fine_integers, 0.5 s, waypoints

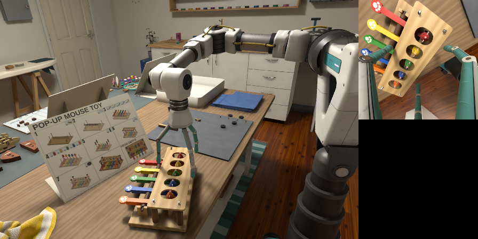R 481 28 116, -2 4 -100, -99 -10 2, 158, tips 0 -86 199, 73 43 199, -74 42 199. Base. Camera 313 690 612, 23 -87 -44, -97 -23 -4
48091,2793,11643,-23207,20978,692,15780,0,-8550,19945,7350,4315,19936,-7392,4230,19923,0,0,0

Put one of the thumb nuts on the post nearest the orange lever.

46515,-3898,14451,-26216,17021,513,12072,0,-6563,19953,5655,3305,19937,-5613,3253,19921,2,6,0
